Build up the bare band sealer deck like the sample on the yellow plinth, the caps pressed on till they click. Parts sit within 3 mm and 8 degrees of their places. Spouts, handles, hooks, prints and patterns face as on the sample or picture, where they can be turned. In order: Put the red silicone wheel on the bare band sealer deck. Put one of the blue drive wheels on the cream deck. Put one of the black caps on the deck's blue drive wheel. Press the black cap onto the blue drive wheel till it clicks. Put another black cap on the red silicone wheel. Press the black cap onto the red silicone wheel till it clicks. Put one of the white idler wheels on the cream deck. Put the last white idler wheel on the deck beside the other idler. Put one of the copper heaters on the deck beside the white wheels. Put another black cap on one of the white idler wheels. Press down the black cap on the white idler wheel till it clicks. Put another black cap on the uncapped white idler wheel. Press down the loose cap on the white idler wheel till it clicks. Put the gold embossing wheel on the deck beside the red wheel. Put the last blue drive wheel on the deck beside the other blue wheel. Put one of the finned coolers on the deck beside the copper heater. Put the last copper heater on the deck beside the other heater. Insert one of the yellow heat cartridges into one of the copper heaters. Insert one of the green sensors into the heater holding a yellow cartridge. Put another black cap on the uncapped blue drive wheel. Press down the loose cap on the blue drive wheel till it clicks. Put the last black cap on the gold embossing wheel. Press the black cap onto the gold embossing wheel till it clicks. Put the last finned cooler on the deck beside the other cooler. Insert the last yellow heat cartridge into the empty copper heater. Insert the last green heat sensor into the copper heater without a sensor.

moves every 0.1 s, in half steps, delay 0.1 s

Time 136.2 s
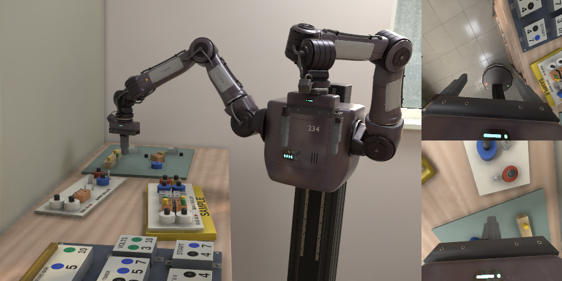C513 R423618694501600499405501531000e498515678 L563563518501600499414501551110e622505565

hold
hold
hold
hold
hold
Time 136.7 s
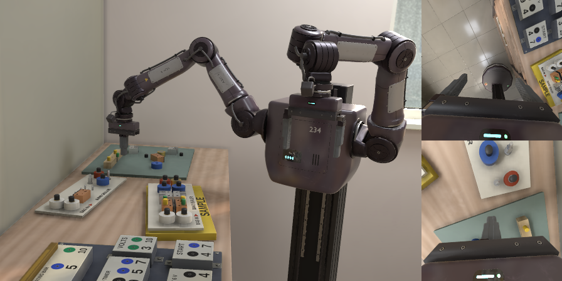C513 R423618691501600500405501530000e497515677 L563564516500600500414500551110e623505564

hold
hold
R505498514500500500540
R510500531500502500540
R515500553500510500540
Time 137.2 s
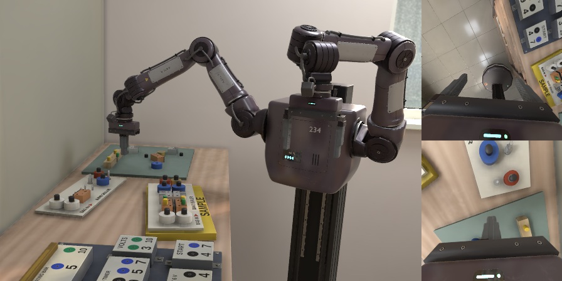C513 R423617692500600500405500530000e498515677 L563564515500600500414500551110e622505564

R523498575500518500540
R527496591500526500540
R532498598500530502538
R536500600500532502500
R536498600500532500500
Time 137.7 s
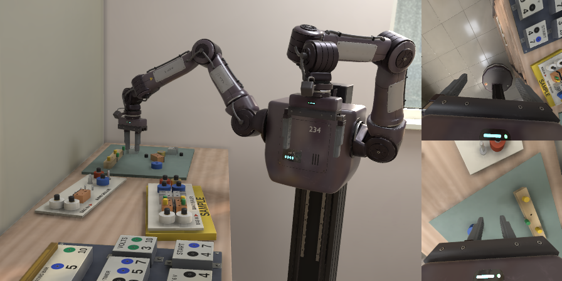C513 R429618713500600500412500548044e500517685 L563564515500600500414500551110e622505564

R538498598500532500500
R540498598502532500500
R542498598502532500500
R544498598500532500500
R546502595500532500500
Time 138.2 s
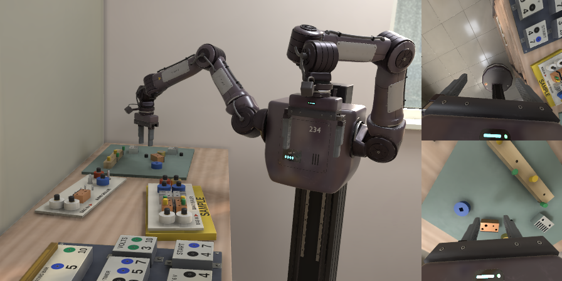C513 R439618740500600500431500572053e504521695 L563564515500600500414500551110e622505564

R546506593502532500500
R543516584500526500500
R538524570500520500500
R525526543502512500500
R513522519
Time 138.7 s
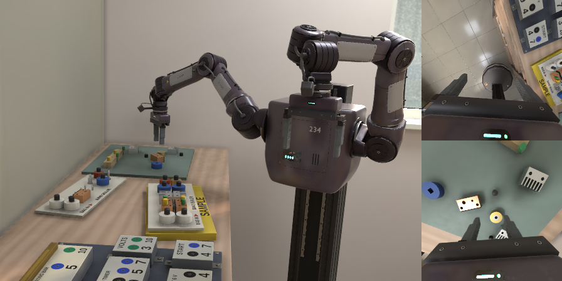C513 R450621764500600499452501588053e505530704 L563564515500600500414500551110e622505564

R506512506
hold
hold
hold
R502510502
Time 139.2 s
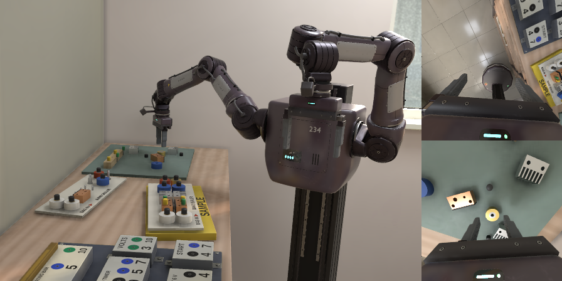C513 R451624766500600500454500589053e505532706 L563564515500600500414500551110e622505564

R504524504
R504538504
R502546502e490522509
R502540500e490518507
R502528500e494514504
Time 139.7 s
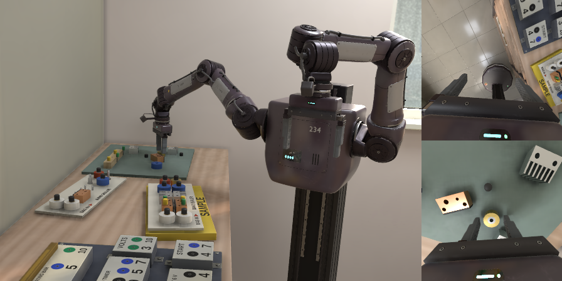C513 R451634767500600500454500589053e504536708 L563564515500600500414500551110e622505564

R502514500
hold
hold
R502498500500500502460
R502498500500500502460
R504498500500500500460
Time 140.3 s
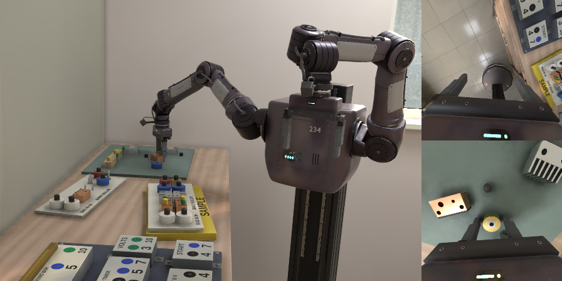C513 R451637767500600500454500589053e504537709 L563564515500600500414500551110e622505564

R504498500500500500460
R502498502500500500464
hold
hold
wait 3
R502486500
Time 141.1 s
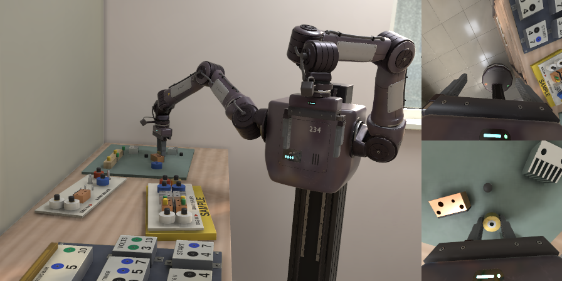C513 R451636767500600500454500589036e504537709 L563564515500600500414500551110e622505564

R502472500
R504456500
R504442498
R499432488498502500500
R492436470498504500500
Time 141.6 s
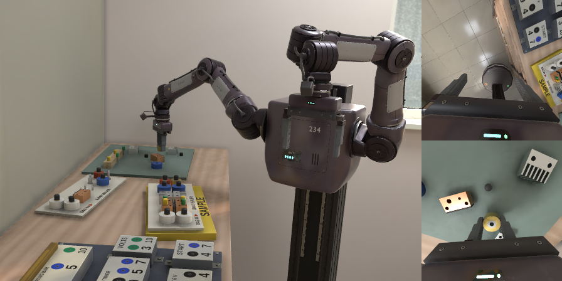C513 R451628767500600500454499589036e505533706 L563564515500600500414500551110e622505564

R479452443500508500500
R467468420500512500500
R462482408500514500500
R462490406500516500500
R462496406498516500500
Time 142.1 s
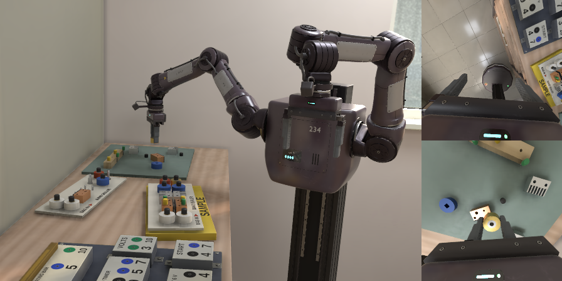C513 R444617749500600500462499592036e506524699 L563564515500600500414500551110e622505564

R462496406498516500500e489490479
R462496408498516500500e487492479
R462496406500516500500e485496483
R462498404500516500500e481500485
R462498406500516500500e477504485
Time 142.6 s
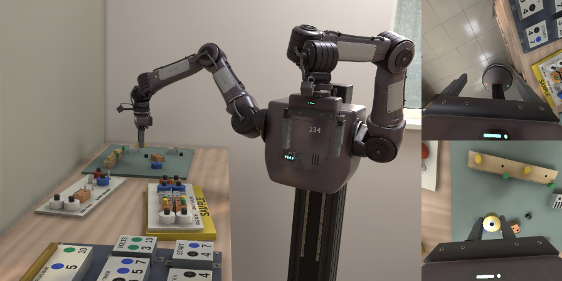C513 R433617723500600500477500597036e504521694 L563564515500600500414500551110e622505564

R462498406498516500500e475506483
R462496406498516502500e471508480
R462496406498516502500e467510478
R462498406500516500500
R462502406500516500500
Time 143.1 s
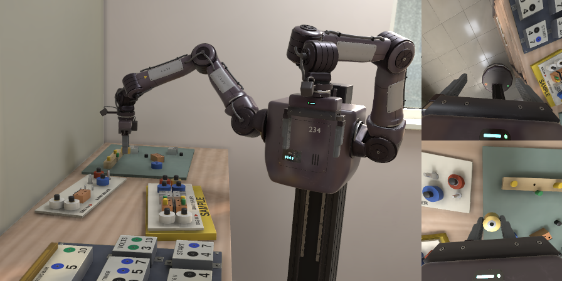C513 R422617697500600500492500600036e498522689 L563564515500600500414500551110e622505564

R464508408500514500500
R469520424498510500500
R476532441498508502500
R488532469
R499524490
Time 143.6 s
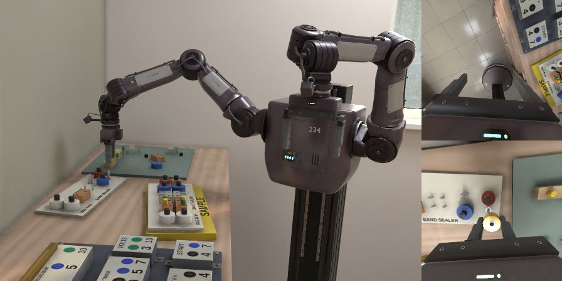C513 R412622674500600500504500600036e487528683 L563564515500600500414500551110e623505564

R504510500
hold
hold
hold
R502500502
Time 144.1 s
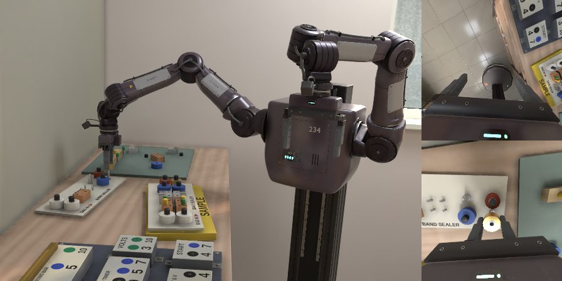C513 R412626673499600500505500600036e486530683 L563564515500600500414500551110e623505564

R502504502
R504506502
R504504502
R504504502
R504506500
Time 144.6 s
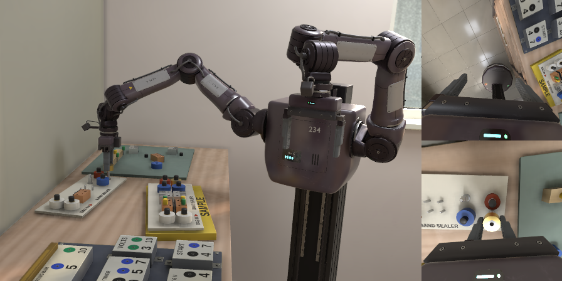C513 R411628673499600500505500600036e485531684 L563564515500600500414500551110e623505564

hold
hold
R504496500500500498500
hold
R504496502500500500500
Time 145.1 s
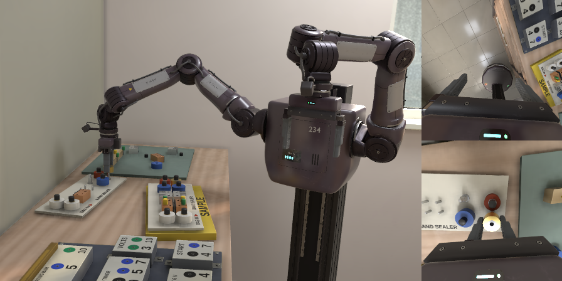C513 R411629673500600500505500600036e485531684 L563564515500600500414500551110e623505564

hold
hold
hold
hold
R502504500
R502512500e492506494
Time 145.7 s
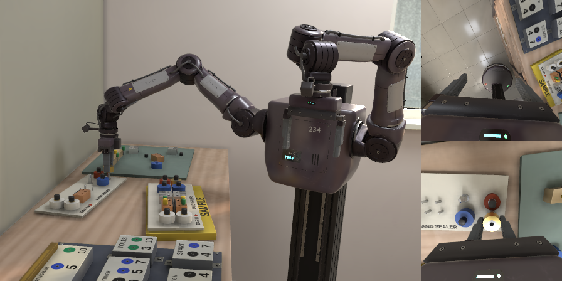C513 R411629673500600500505500600036e485531684 L563564515500600500414500551110e623505564

R504518500e492508494
R504520500
R504520500
R504516500500500500510
R504508502
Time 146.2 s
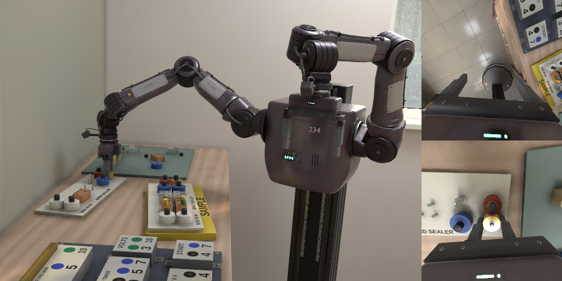C513 R411635673500600500505500600036e483534684 L563564515500600500414500551110e622505564

hold
hold
hold
hold
hold
R502496500
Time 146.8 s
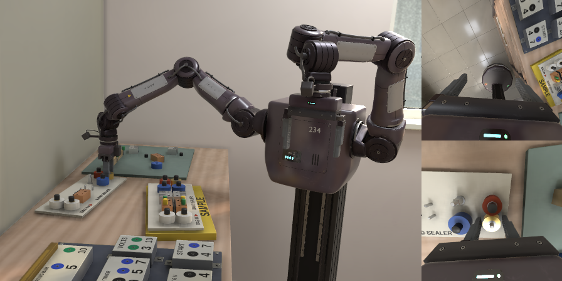C513 R412636673500600500505500600046e483534684 L563564515500600500414500551110e622505564

hold
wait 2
R504486502
R504472502
R502456500
R506444502500500500515
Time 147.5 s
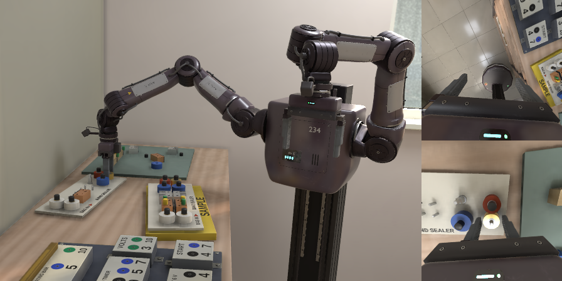C513 R412632673500600500505500600046e484533684 L563564515500600500414500551110e622505564

R519438517
R534442536
R552456557e550464525
R564474570e558468533
R571488576e560476536
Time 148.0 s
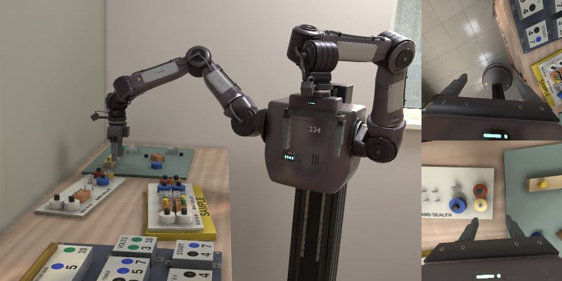C513 R420618682500600500505500600061e493524687 L563564515500600500414500551110e623505564

R571494578500500500500e558482535
R571496578
R571498576e556498539
R569502574e552504539
R564504572500500500500e553522553
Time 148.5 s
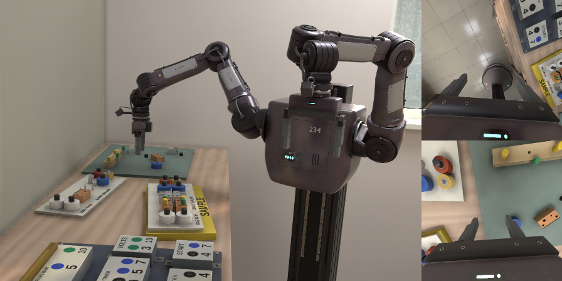C513 R439618704500600500505500600061e511520698 L563564515500600500414500551110e622505564

R560512567e550554573
R554522559e547582581
R538528540e527566554
R519526517
R506514504
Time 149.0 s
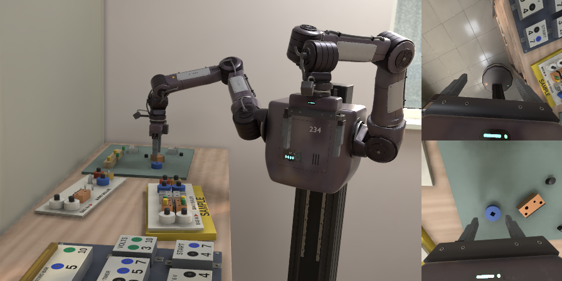C513 R452623719500600499505501600061e524533715 L564564516500600500414500551110e622505564

hold
hold
hold
hold
hold
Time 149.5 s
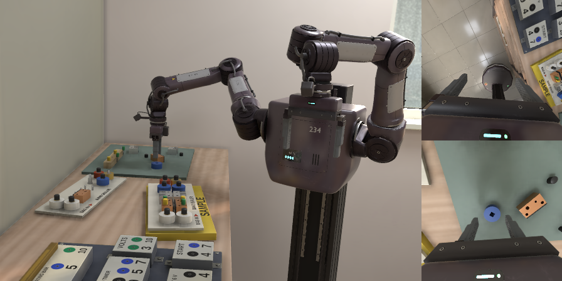C513 R452624718500600500505500600061e524534715 L563564515500600500414500551110e622505564

R502510502
R502522502
R502536502
R504544502
R502538502
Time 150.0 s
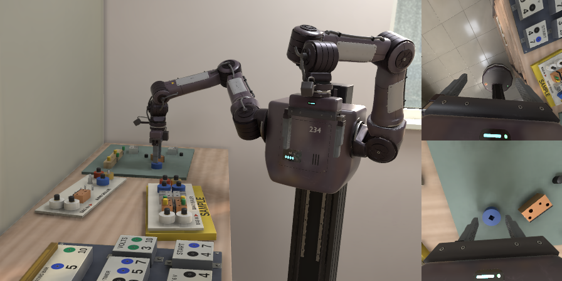C513 R452631719500600500505500600061e523536716 L563564515500600500414500551110e622505564

R502528500
R502514500
hold
hold
R504498502500500500460
R504498502500500500460
